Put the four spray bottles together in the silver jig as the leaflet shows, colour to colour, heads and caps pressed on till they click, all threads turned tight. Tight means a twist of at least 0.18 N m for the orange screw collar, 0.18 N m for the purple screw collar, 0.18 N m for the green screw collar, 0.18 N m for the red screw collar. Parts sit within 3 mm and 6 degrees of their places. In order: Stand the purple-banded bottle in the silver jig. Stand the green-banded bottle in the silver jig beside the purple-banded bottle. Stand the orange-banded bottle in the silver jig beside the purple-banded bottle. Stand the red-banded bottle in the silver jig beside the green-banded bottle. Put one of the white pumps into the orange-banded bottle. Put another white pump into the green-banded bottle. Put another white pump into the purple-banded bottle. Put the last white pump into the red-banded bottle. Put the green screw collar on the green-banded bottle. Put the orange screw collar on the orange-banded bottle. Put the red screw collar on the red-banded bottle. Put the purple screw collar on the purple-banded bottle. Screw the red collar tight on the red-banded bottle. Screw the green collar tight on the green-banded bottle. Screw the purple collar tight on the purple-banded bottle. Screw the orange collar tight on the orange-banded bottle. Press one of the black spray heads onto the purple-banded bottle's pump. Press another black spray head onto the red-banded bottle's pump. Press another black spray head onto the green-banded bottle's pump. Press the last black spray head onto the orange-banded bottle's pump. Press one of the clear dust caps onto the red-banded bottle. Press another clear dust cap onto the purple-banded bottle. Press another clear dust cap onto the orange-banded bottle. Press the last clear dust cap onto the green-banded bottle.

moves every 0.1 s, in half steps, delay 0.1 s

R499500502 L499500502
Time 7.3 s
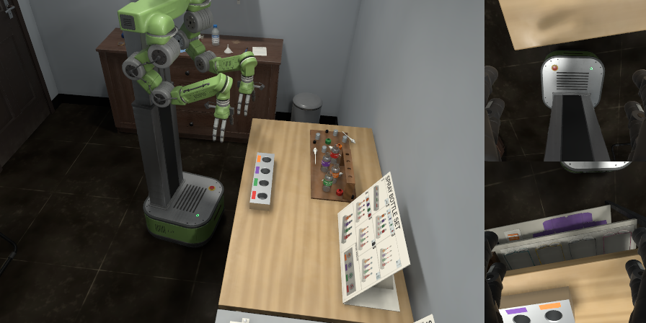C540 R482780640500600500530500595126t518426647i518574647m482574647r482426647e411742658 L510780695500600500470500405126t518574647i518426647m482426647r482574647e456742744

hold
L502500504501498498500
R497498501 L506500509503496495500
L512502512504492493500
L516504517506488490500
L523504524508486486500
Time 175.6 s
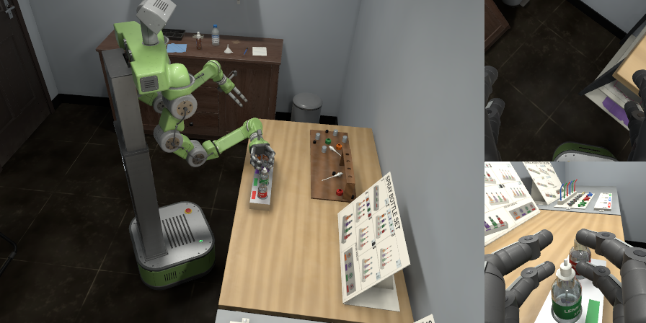C540 R528778576518508402402500482024t518480647i518520646m482520647r482480647e450785602 L497788732550581530552500414126t518574647i518426647m482426647r482574647e401770687

hold
hold
R498486499
R498472499501500498500
R504462500506502490500
R512458503512504477500t500501500r500501500
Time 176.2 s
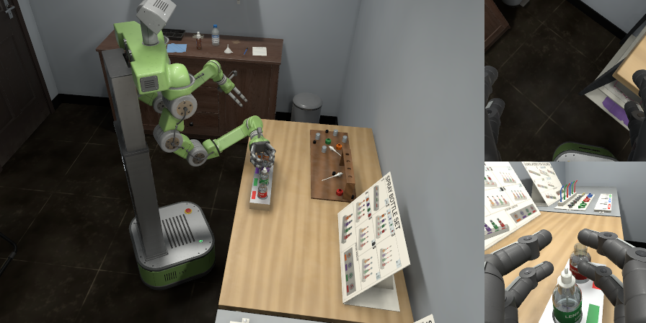C540 R529773576518509402402503482025t518480647i518520646m482521647r482479647e451784602 L497788732550581530552500414126t518574647i518426647m482426647r482574647e401770687

R525466506522508457500i500499500m500498500r500502500
R534480509531512442500
R540486511536514435500m500499500
R540488511535514432500
R539488510535514432500
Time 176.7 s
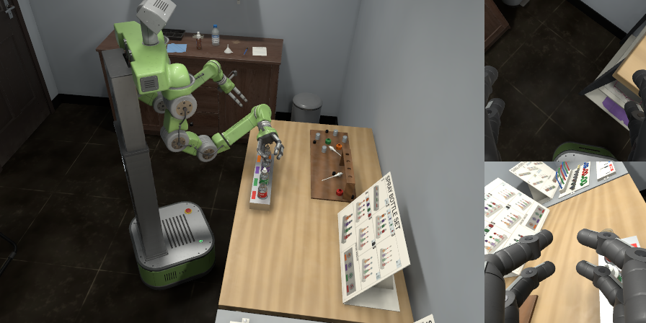C540 R539768579517527405417555501023t518481647i518520646m482519647r482481647e464781608 L497788732550581530552500414126t518574647i518426647m482426647r482574647e401770687

R537488509537514433500
R537490509537518433500
R539492510538522434500
R540494511537524436500
R539496510536526438500
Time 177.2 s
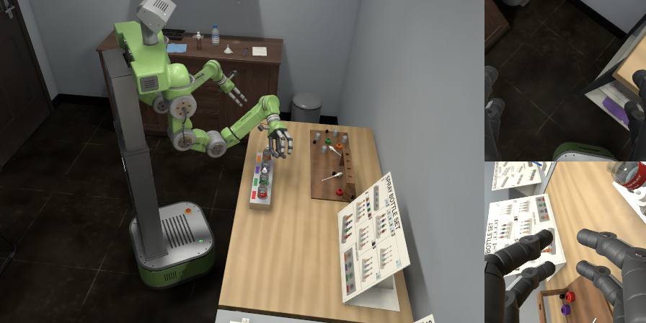C540 R550767582523545414467587537023t518481647i518519646m482519647r482481647e474776610 L497788732550581530552500414126t518574647i518426647m482426647r482574647e401770687

R537498509538528439500
R537498509540530440500
R537500509540534443500
R537504509539536444500
R537504509541538445500
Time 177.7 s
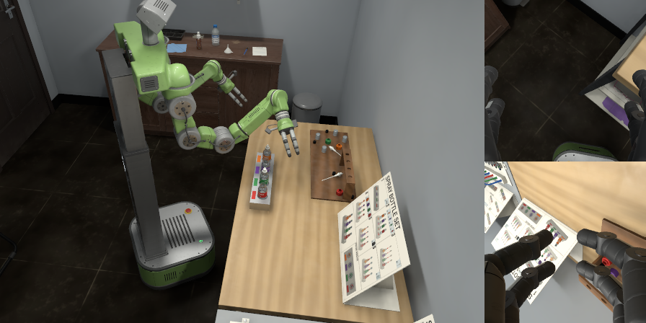C540 R561768585527561425530569566023t518481647i518519646m482519647r482481647e482771611 L497788732550581530552500414126t518574647i518426647m482426647r482574647e400770687

R535506508543538446500
R536508510542540448500
R535508508540542450500
R535510508542544451500
R535512508543544454500
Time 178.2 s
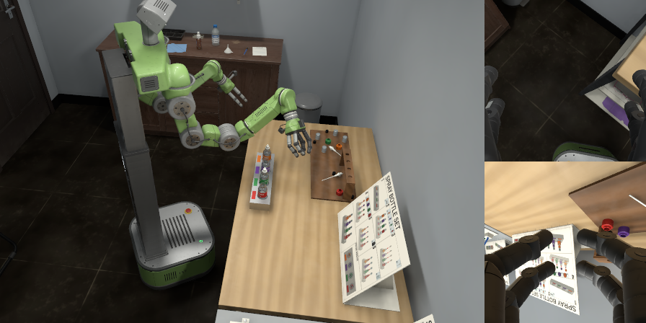C540 R571770587532571438574522563023t518481647i518519646m482519647r482481647e487767610 L497788732550581530552500414126t518574647i518426647m482426647r482574647e400770687

R536514510542546455500
R534514509543548456500
R535516508544548459500
R535518508546548460500
R535520508546550463500
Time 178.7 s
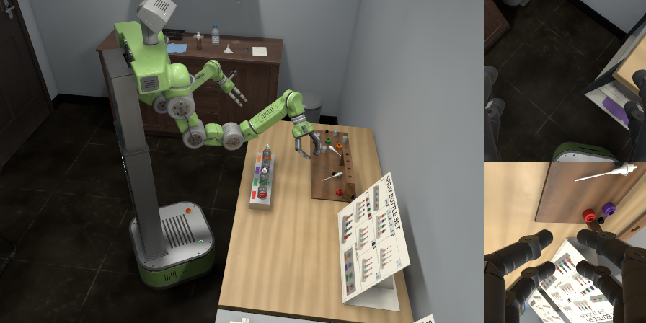C540 R582776591539580454592464515023t518481647i518519646m482519647r482481647e492764606 L497788732550581530552500414126t518574647i518426647m482426647r482574647e400770687

R534522509547550466500
R532522508547552466500e512506488 Le502498501
R532524508548552468500
R534526509549552469500
R535526508548554471500
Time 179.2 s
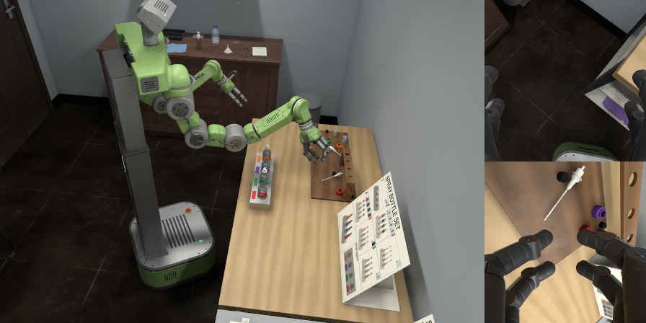C540 R592782593544584469573446458023t518481647i518519646m482519647r482481647e495764604 L497788732550581530552500414126t518574647i518426647m482426647r482574647e400770687

R532530508549554474500
R532530508551554475500
R532532508550552477500
R532532508550552477500
R530530509546548479500
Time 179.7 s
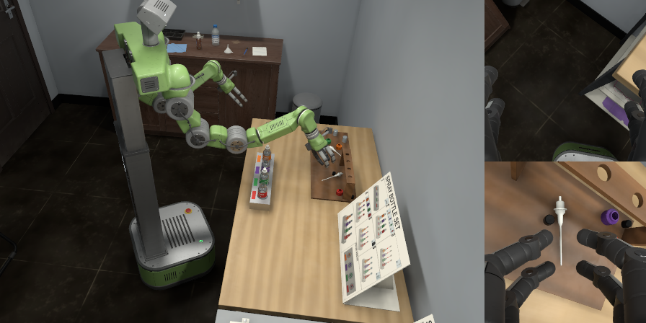C540 R602791596552584484526467409023t518481647i518519646m482519647r482481647e497764601 L497788732550581531552500414126t518574647i518426647m482426647r482574647e400770687

R526526507542542481500
R520520505534534483500
R514514504525526487500
R508510503517518492500
R503506502510512495500
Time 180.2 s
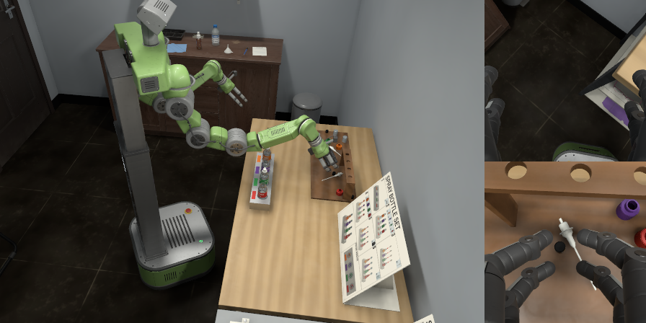C540 R609797598559580492491497400023t518481647i518519646m482519647r482481647e497766599 L497788732550581531552500414126t518574647i518426647m482426647r482574647e400770687

R501502503
hold
hold
hold
R511504497
R525510497
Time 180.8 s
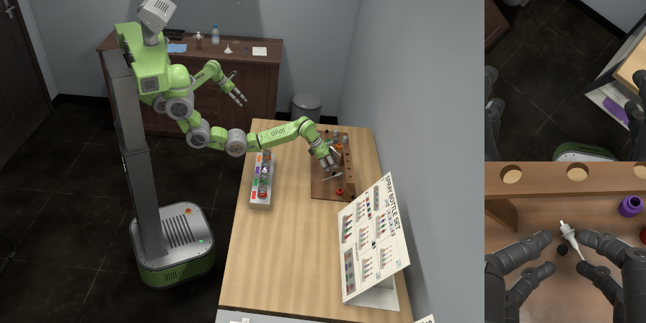C540 R610797598561579492487500401023t518481647i518519646m482519647r482481647e497766599 L497788732550581531552500414126t518574647i518426647m482426647r482574647e400770687

R531514496500498500500
R533516497
R531518496
R528516496
R523512498
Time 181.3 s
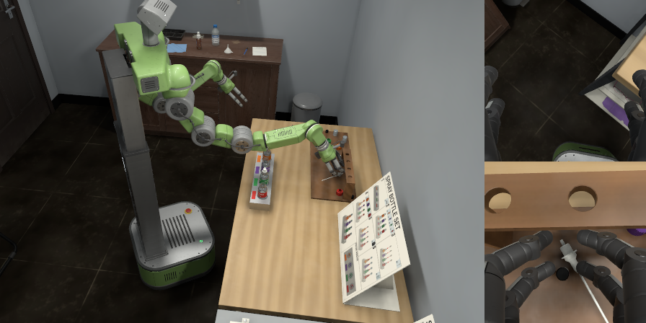C540 R619802597560580493488500401023t518481647i518519646m482519647r482481647e505761598 L497788732550581531552500414126t518574647i518426647m482426647r482574647e400770687

R517508499
R508504498
hold
hold
Rt500504500i500498500m500497500r500503500
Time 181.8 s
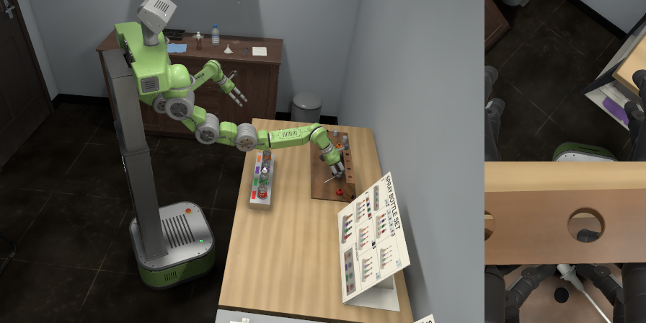C540 R622805596560579493488500401023t518481647i518519646m482519647r482481647e507759598 L497788732550581531552500414126t518574647i518426647m482426647r482574647e400770687

Rt500506500i500495500m500495500r500505500
Rt500506500r500505500
Rt500506500i500495500m500500499r500501500
Rt500506499i500495500m500500499r500500499
Rt500506499i500495500
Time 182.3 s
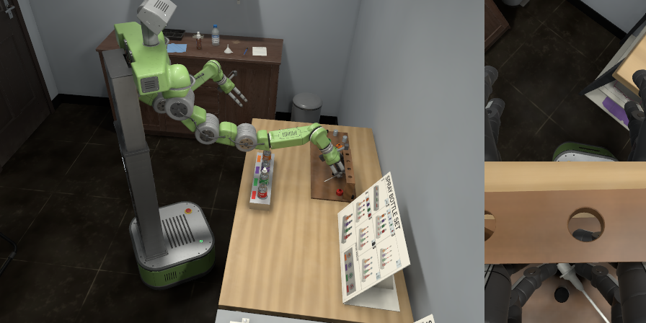C540 R622804596561579493488500401008t518490647i518513647m482518646r482483647e507759598 L497788732550581531552500414126t518574647i518426647m482426647r482574647e400770687

Rt500505500i500495500m500500501
Rt500504500i500495500m500501500
Ri500495500
Ri500495500
Rt500503499i500495498m500494499r500505499
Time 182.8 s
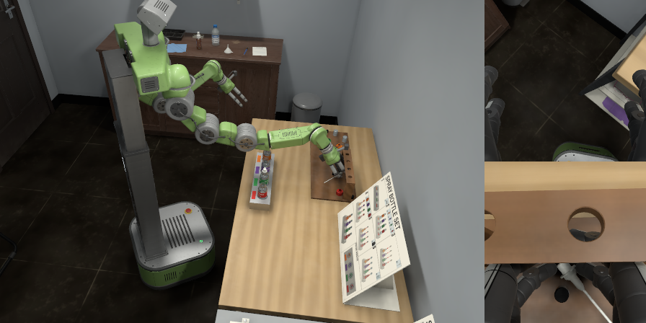C540 R622804596561579493488500401000t518494647i518508647m482519647r482483646e507759598 L497788732550581531552500414126t518574647i518426647m482426647r482574647e400770687

Rt500504498i500495497m500493498
hold
hold
Rm500495499
Rr500505498
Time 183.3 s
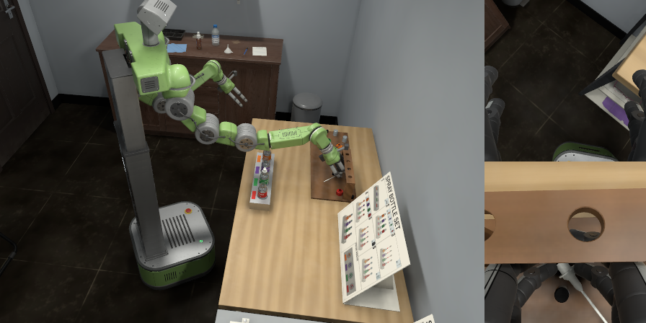C540 R622804596561579493488500401000t518495646i518508646m482516646r482483647e507759598 L497788732550581531552500414126t518574647i518426647m482426647r482574647e400770687

hold
hold
hold
hold
R482484503i500496498
R461468506
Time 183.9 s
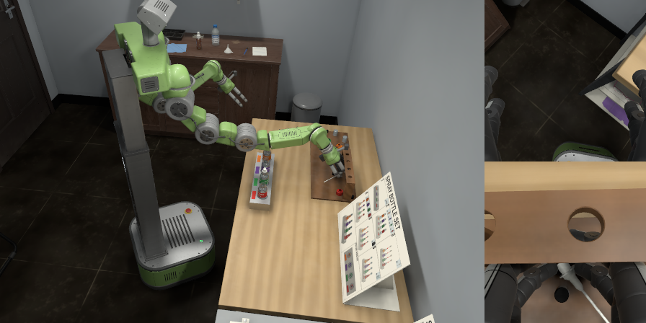C540 R622804596560579493488500401000t518495646i518508646m482517647r482484646e506760598 L497788732550581531552500414126t518574647i518426647m482426647r482574647e400770687

R437460510500498500500
R418462515500496500500t500502499
R402474526500488500500
R394490538499480502500
R391504543501476503500
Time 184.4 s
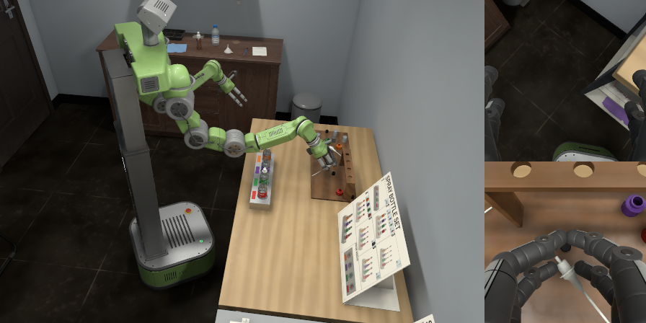C540 R602796601562579497494500400000t518495646i518508646m482517647r482484646e487772599 L497788732550581531552500414126t518574647i518426647m482426647r482574647e400770687

R391514543501474503500
R397522542499474502500
R406528538499476502500
R438530525502486501500
R472528511502494501500
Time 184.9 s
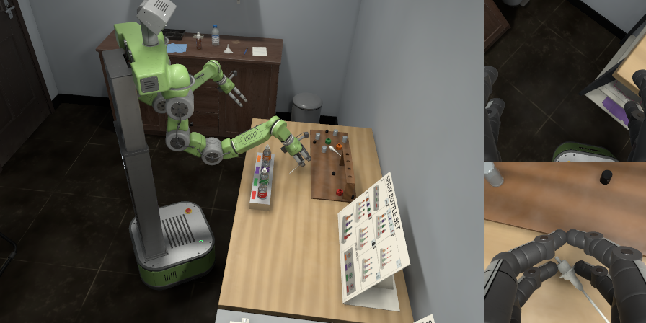C540 R575801612561579510516500401000t518495646i518508646m482517647r482484646e465781599 L497788732550581530552500414126t518574647i518426647m482426647r482574647e400770687

R493524503
R497522501
Rt500497499i500501499m500497499r500502499
R496502500t500489500i500509500m500502500r500498500
Rt500484500i500514500m500505500r500495500e507508500
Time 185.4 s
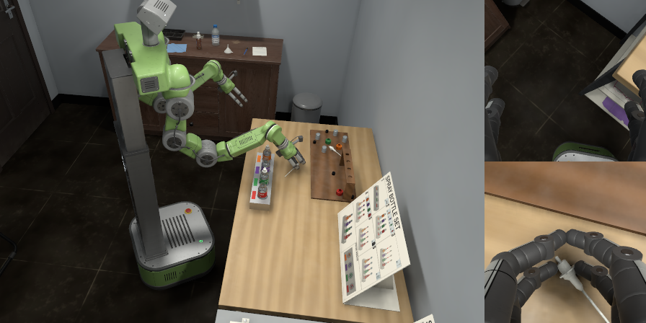C540 R574806613560579511517500401000t518494646i518508646m482517647r482484646e463782599 L497788732550581530552500414126t518574647i518426647m482426647r482574647e401770687

Rt500486501i500513501m500505500
hold
Rt500498500
Ri500501500
Ri500499500
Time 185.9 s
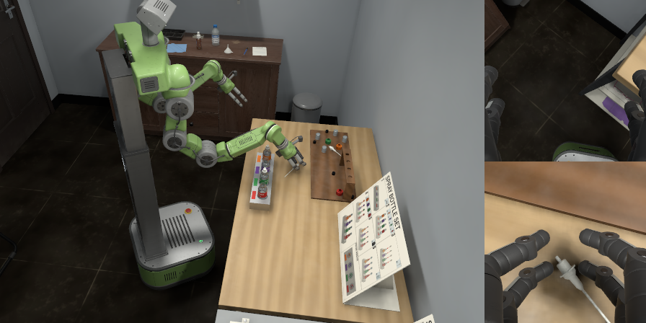C540 R574806613560579511517500402028t518478646i518522646m482522647r482479646e464783599 L497788732550581530552500414126t518574647i518426647m482426647r482574647e400770687

Ri500499500
R498498499
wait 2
R498482499
R498462499
R500438500
R499422502e531480503 Le500498500
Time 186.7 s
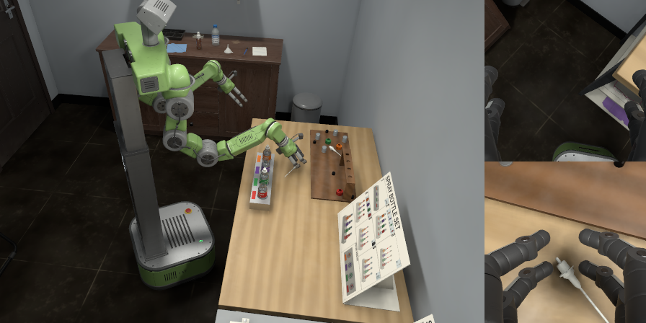C540 R574799613561579511517500401027t518478646i518521646m482522647r482479646e466781599 L497788732550581531552500414126t518574647i518426647m482426647r482574647e400770687

R497430501
R498454499
R500476500
hold
hold
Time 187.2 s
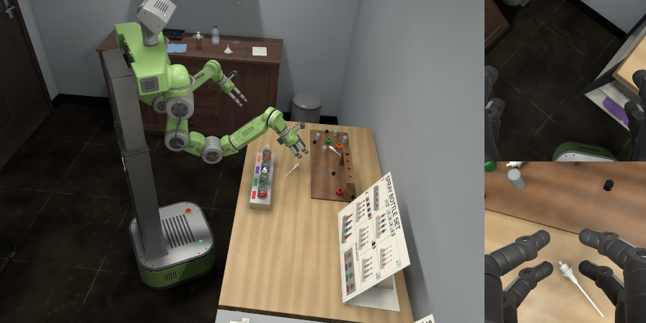C540 R574788613560579511517500401027t518478646i518521646m482522647r482479646e470778599 L497788732550581530552500414126t518574647i518426647m482426647r482574647e400769687

B498496500
B492485501
B484473501
B481466501
R496498483 B483469501
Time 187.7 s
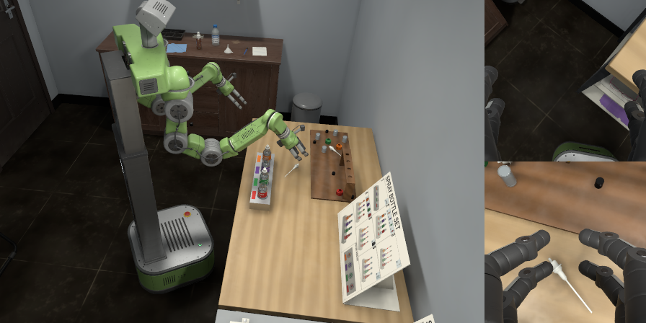C540 R573788606560579510517500402027t518478646i518521646m482522647r482479646e469778593 L496789724550581530552500414126t518574647i518426647m482426647r482574647e399769680

B489481501
hold
hold
hold
hold
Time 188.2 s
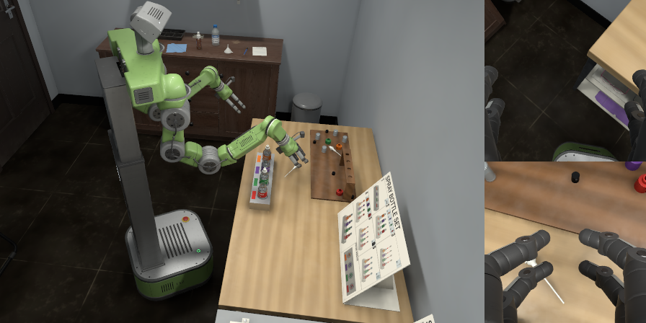C540 R572788598560579511518500402027t518478646i518521646m482522647r482479646e468778583 L494788716550581531552500415126t518574647i518426647m482426647r482574647e398770670

hold
hold
hold
hold
hold
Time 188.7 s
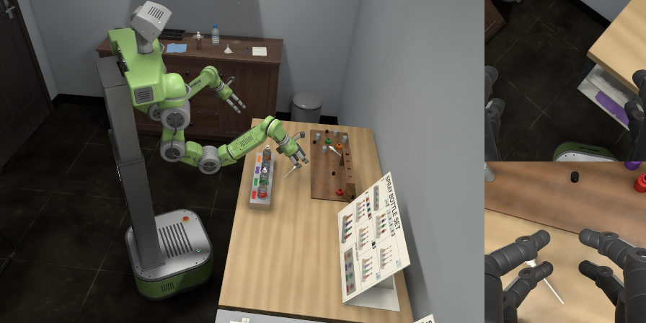C540 R572788597560579511518501402027t518478646i518521646m482522647r482479646e468778583 L494788715550581531552501415126t518574647i518426647m482426647r482574647e398769670

hold
R500502514493486512500t500499500i500501500m500501500r500499500
R504508528486472527500
R509514543480460537500
R511522554475452544500
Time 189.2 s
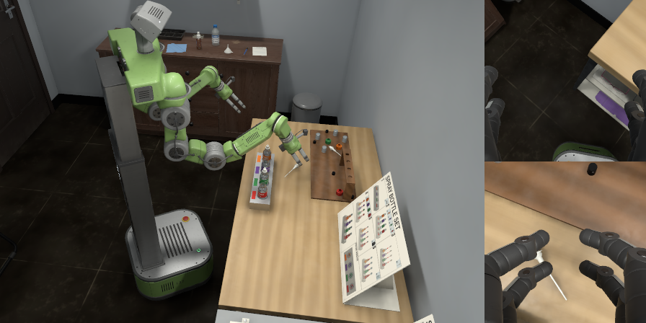C540 R572791603543589513536496407029t518477646i518522647m482523647r482478646e478771585 L494788715550581531552500415126t518574647i518426647m482426647r482574647e398769670

R513528560473448547500
R511530558473448547500
R507528549477456540500
R503522537484468530500
R499510521492482516500
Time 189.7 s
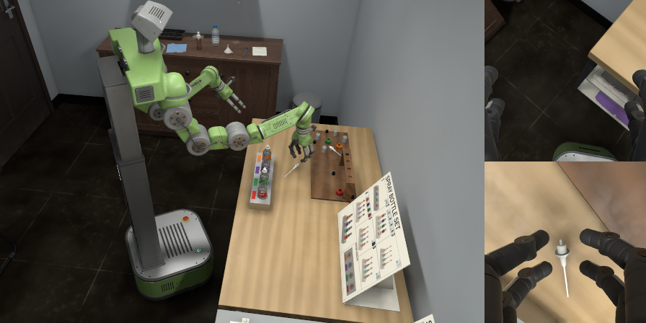C540 R575799617501600501573500431029t518477646i518522647m482523647r482478646e500752596 L495788716550581531552500415126t518574647i518426647m482426647r482574647e398769670

hold
hold
hold
hold
hold
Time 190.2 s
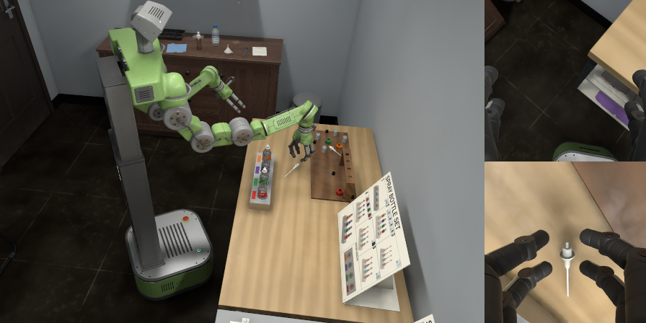C540 R574799618499600500575501433029t518477646i518522647m482523647r482478646e501750597 L494788716550581531552500415126t518574647i518426647m482426647r482574647e398769670

R499514502
R499526502
R500530500
R500528500
R498524499
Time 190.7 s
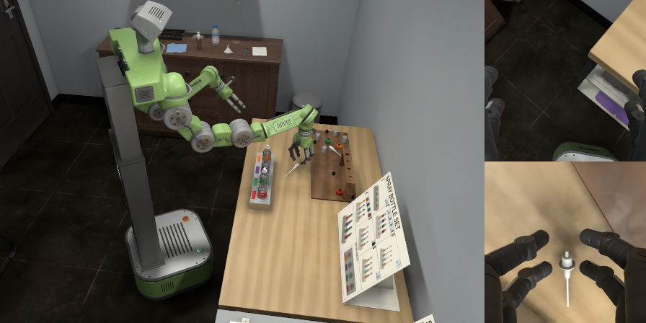C540 R575805618499600500574501433029t518477646i518522647m482523647r482478646e501752597 L494788716550581531552500415126t518574647i518426647m482426647r482574647e398769670

R496518500
R497508501
hold
R498498499
Rt500502500i500497500m500497500r500502500
Rt500504500i500495500m500495500r500504500
Rm500495500r500504500
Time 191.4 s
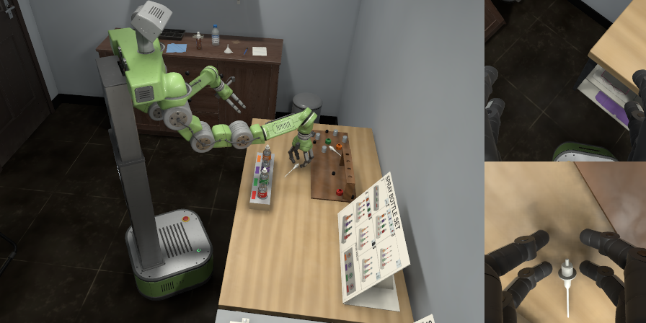C540 R575809618500600501574501433027t518478646i518521647m482522647r482479646e501755597 L494788716550581531552500415126t518574647i518426647m482426647r482574647e398769670

Rt500504500i500495500m500495500r500504500
Rt500504500i500495500m500495500r500504500
Rt500504500i500495500m500495500r500504500
Rt500504500i500495500m500495500r500504500
Rt500504500i500495500m500495500r500505500
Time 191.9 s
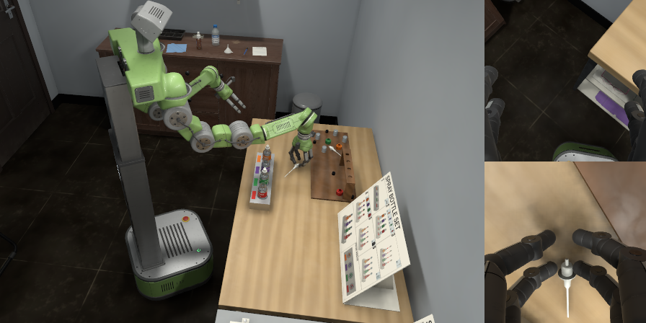C540 R575808618500600501574501433013t518485646i518514647m482514647r482485646e501755597 L494788716550581531552500415126t518574647i518426647m482426647r482574647e398769670

Rt500504500i500495500m500495500
Rt500504500i500495500m500499500r500501500
Rt500504501i500495500r500499500
Rt500504500i500495500
Rt500505500
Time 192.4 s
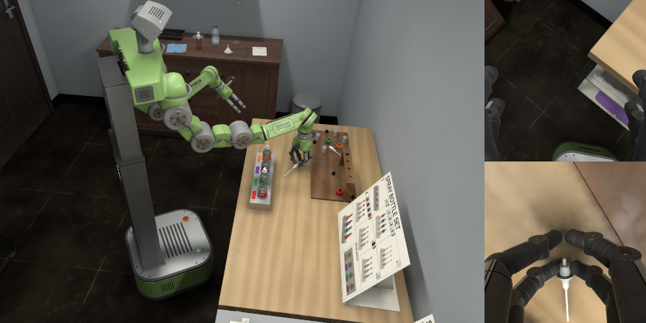C540 R575808618500600501574501433000t518491647i518507647m482512647r482486647e501755597 L494788716550581531552500415126t518574647i518426647m482426647r482574647e398769670

Rt500502499i500497498m500495498r500505498
Rt500505497i500492495m500490496r500510496
Rt500502498i500495497m500494498r500507498
hold
hold
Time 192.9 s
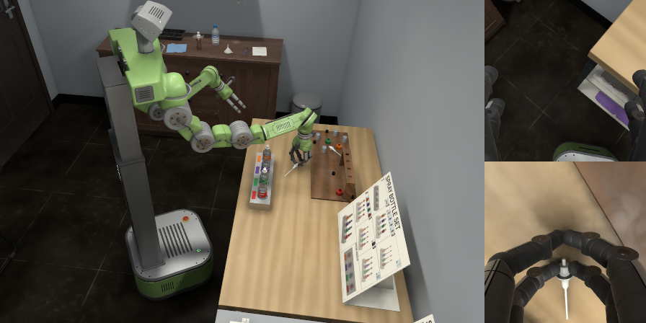C540 R575808618500600501574501433000t518492646i518505646m482510647r482487647e501755597 L494788716550581531552500415126t518574647i518426647m482426647r482574647e398769670

Rt500503499
hold
R497498498
hold
hold
hold
